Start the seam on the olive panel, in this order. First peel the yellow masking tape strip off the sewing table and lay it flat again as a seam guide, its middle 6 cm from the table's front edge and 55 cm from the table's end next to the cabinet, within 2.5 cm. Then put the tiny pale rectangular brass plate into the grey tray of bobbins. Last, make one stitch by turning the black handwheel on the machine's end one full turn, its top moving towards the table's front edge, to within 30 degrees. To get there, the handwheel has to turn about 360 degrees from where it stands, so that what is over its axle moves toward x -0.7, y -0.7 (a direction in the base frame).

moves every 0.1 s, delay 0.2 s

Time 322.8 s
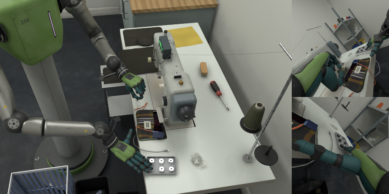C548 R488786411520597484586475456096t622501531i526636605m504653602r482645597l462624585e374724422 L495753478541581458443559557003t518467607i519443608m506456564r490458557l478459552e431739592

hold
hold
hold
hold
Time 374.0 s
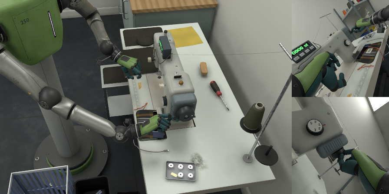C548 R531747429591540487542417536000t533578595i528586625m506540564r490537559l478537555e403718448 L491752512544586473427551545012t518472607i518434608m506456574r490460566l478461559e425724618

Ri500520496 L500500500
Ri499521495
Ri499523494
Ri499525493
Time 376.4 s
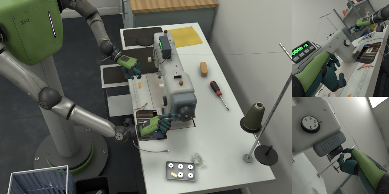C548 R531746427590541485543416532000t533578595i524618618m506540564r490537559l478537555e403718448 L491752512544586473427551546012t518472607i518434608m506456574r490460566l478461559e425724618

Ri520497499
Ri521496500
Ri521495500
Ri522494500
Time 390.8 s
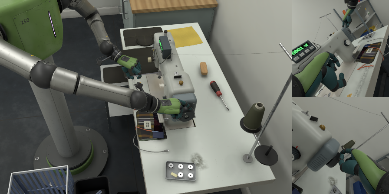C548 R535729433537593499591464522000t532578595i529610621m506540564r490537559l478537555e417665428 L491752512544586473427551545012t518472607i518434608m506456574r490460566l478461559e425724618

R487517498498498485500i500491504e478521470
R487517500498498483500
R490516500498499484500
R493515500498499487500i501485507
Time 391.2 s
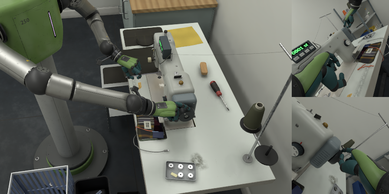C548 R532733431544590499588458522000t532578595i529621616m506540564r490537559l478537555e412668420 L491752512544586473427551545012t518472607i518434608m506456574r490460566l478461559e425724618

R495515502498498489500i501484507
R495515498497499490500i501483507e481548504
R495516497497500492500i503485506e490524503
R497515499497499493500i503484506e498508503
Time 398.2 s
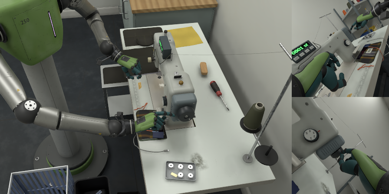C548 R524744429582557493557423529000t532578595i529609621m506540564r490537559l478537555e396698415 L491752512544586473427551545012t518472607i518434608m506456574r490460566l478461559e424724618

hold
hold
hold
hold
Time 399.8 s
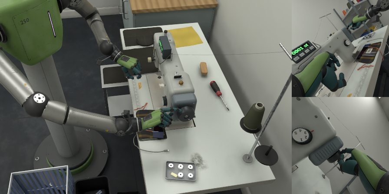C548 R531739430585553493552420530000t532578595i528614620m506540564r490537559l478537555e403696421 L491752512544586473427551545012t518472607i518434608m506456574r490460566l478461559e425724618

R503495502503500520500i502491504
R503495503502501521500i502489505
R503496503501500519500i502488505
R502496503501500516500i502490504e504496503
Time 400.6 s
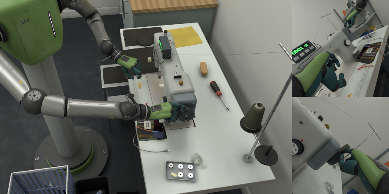C548 R532733431557582498580445524000t532578595i529613620m506540564r490537559l478537555e404689418 L491752512544586473427551545012t518472607i518434608m506456574r490460566l478461559e424724618

R497491499i500498500
Ri499506498
Ri499508498
hold
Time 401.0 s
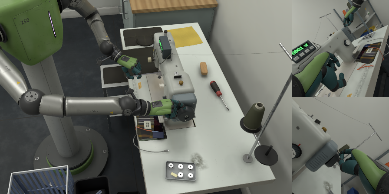C548 R531728431554584498582448524000t532578595i530602624m506540564r490537559l478537555e403687416 L491752512544586473427551545012t518472607i518434608m506456574r490460566l478461559e425724618

hold
hold
hold
hold
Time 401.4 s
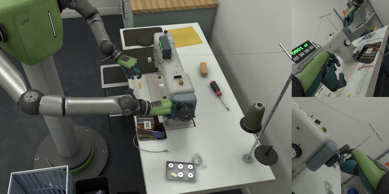C548 R531728431554584498582448524000t532578595i529609622m506540564r490537559l478537555e403687416 L491752512544586473427551546012t518472607i518434608m506456574r490460566l478461559e425724618

hold
hold
hold
hold
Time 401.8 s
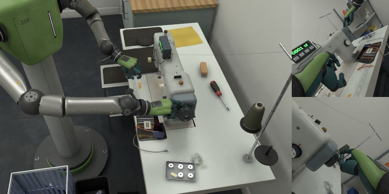C548 R531728431554584498582448524000t532578595i529609622m506540564r490537559l478537555e403687416 L491752512544586473427551545012t518472607i518434608m506456574r490460566l478461559e425724618

hold
hold
hold
hold
hold
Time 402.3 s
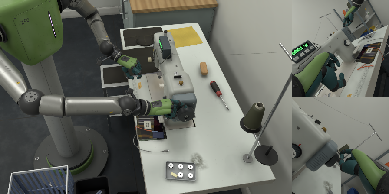C548 R531728431554584498582448524000t532578595i529609622m506540564r490537559l478537555e403687416 L491752512544586473427551545012t518472607i518434608m506456574r490460566l478461559e425724618

hold
hold
hold
hold
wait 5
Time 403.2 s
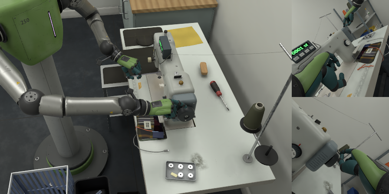C548 R531728431554584498582448524000t532578595i529609622m506540564r490537559l478537555e403687416 L491752512544586473427551545012t518472607i518434608m506456574r490460566l478461559e425724618

hold
hold
hold
hold
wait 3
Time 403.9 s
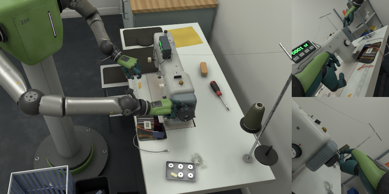C548 R531728431554584498582448524000t532578595i529609622m506540564r490537559l478537555e403687416 L491752512544586473427551546012t518472607i518434608m506456574r490460566l478461559e425724618

hold
hold
hold
hold
hold
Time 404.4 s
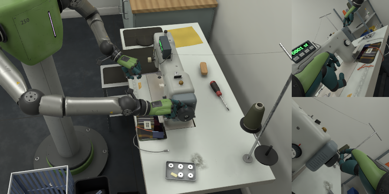C548 R531728431554584498582448524000t532578595i529609622m506540564r490537559l478537555e403687416 L491752512544586473427551545012t518472607i518434608m506456574r490460566l478461559e425724618

R493493496 L498498498500501500500t500501500i500499500
R483486491 L497495495500502500500t499507501i499493499
R473488489501503499500 L496494494500502500500t498511501i498488499
R467492489502507499500 L497495495500502500500t497514508i498484508
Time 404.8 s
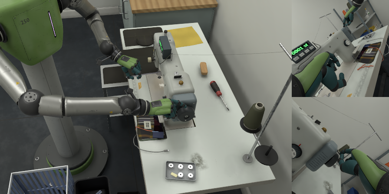C548 R530727431554584497582448524000t532578595i529609622m506540564r490537559l478537555e402687414 L491752511543586472428551546013t518473607i518434608m506456574r490460566l478461559e425724618

R463497490503510498500 L496495495500502500500t498515513i498484516
R460501490504513497500 L496494494500502500500t499517515i499485515
R458504490504514497500 L496494494500502500500t503517510i500486508
R458505490504515497500 L497495494500502500500t502511504
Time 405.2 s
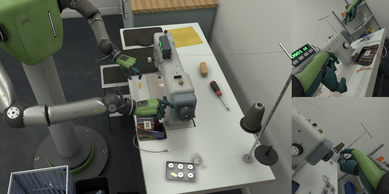C548 R516723426555583494583446515000t532578595i529609622m506540564r490537559l478537555e387698407 L489749509543586471429551548038t515488615i515415618m506456574r490460566l478461559e427724618

R458505491504515497500 L497495494500502500500t500505500
R458506492504514497500 L497494495500502500500
R462505492503513497500 L497494495500502500500
R468504493503511498500 L497495495500502500500t499501500
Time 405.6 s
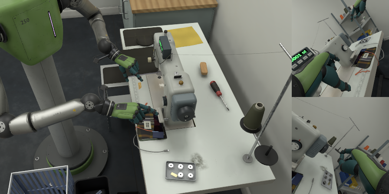C548 R498725422558581487581441493000t532578595i529609622m506540564r490537559l478537555e369717411 L487747506542586470431551550061t517505625i515401626m506456574r490460566l478461559e429724617

R473505495503510498500 L497496495
R479504497502508499500e482511509 L497496495500501500500
R487503498501505500500 L498497497500501500500
hold
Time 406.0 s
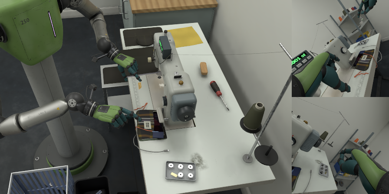C548 R484726418558579481576439478000t532578595i529609622m506540564r490537559l478537555e355727417 L486745504541586469432552552062t515506624i515401626m506456574r490460566l478461559e431725616

R500501500500500500500
hold
hold
hold
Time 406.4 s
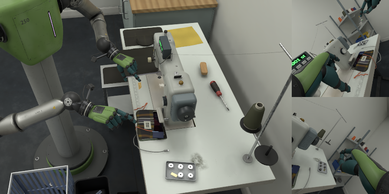C548 R479727417557579478574439472000t532578595i529609622m506540564r490537559l478537555e353728418 L485744503541586468432551553063t515506625i515401626m506456574r490460566l478461559e431725616

Rt500491511i498500500m500499507r500499502
Rt496468525i496499501m500504531r500497518l501497508
Rt489433530i494497502m499527553r498514549l501500531
Rt485426518i494496502m498559550r497554559l497527551
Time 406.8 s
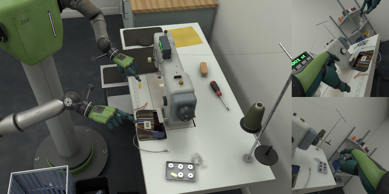C548 R479727417558579479574439472000t532577595i529609622m506540564r490537559l478537555e353728418 L485744503541586468432552553063t515506625i515401626m506456574r490460566l478461559e431725616

Rt487444503m499554528r497570540l491565538
Rt492470496m500533507r499554511l494561515
Rm500517500r500522499l498539495
Rm500510499r500507498l500513494
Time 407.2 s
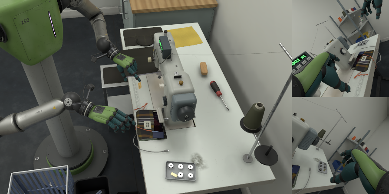C548 R479727418558579479574439472083t518500626i521606624m504589626r487583624l474564608e353728418 L485744503541586468432552553063t515506625i515401626m506456574r490460566l478461559e431725616

Rl500506497
hold
hold
hold
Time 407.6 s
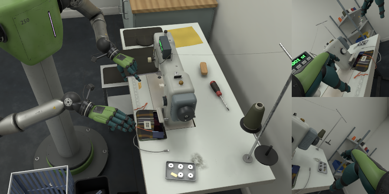C548 R479727418558579479574439472096t515488623i521606624m504606625r487606622l472602604e353728418 L485744503541586468432552553063t515506625i515401626m506456574r490460566l478461559e431725616

hold
hold
hold
hold
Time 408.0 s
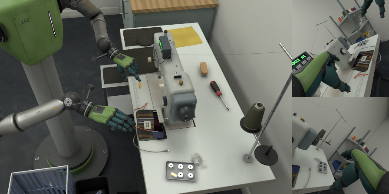C548 R479727418558579479574439472096t515488623i521606624m504606625r487607621l471605602e353728418 L485744503541586468432552553063t515506625i515401626m506456574r490460566l478461559e431725616

hold
hold
hold
hold
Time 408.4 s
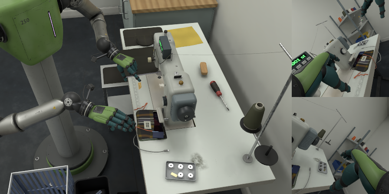C548 R479727418558579479574439472096t515488623i521606624m504606625r487607621l471605602e353728418 L485744503541586468432552553063t515506625i515401626m506456574r490460566l478461559e431725616

hold
hold
hold
hold
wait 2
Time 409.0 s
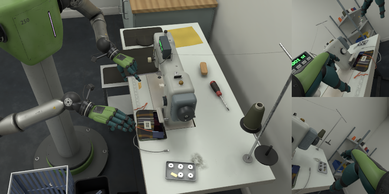C548 R479727418558579479574439472096t515488623i521606624m504606625r487607621l471605602e353728418 L485744503541586468432552553063t515506625i515401626m506456574r490460566l478461559e431725616

hold
hold
hold
hold
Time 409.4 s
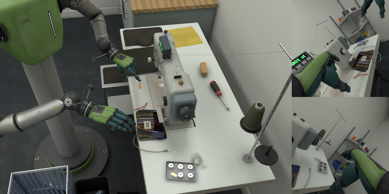C548 R479727418558579479574439472096t515488623i521606624m504606625r487607621l471605602e353728418 L485744503541586468432552553063t515506625i515401626m506456574r490460566l478461559e431725616

done
